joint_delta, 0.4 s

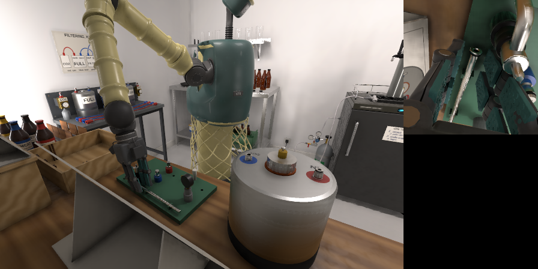R joints 154 48 -18 113 -44 -22 -35, 598 -561 844, 22 14 -97, -55 84 -1, 27. Torso joints 607. Camera 1137 -520 1219, -88 28 -38, 31 95 -1

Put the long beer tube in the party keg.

R501502502499499497496473
